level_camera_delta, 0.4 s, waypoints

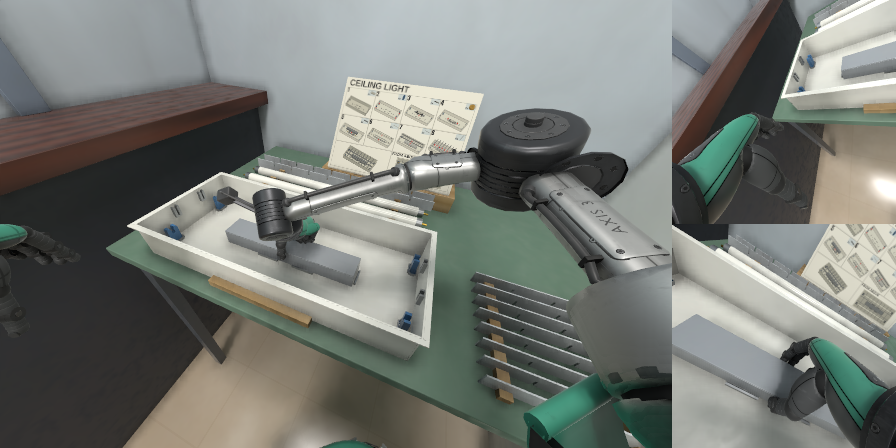R -88 400 379, -16 98 8, 37 -1 93, 50, tips 15 14 124, 24 79 125, 7 79 125, -10 43 56, -22 42 51. L -393 295 182, 0 100 0, 32 0 -95, 96, tips 15 12 123, 21 -106 124, 4 -106 125, -13 -107 122, -28 -104 102. Base. Head -19 31. Camera 437, 4 65 76, 100 -6 0

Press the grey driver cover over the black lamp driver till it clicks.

R500499499499500499485t502529494i498485497m499486497r500500500l500500500 L499501502500500500500
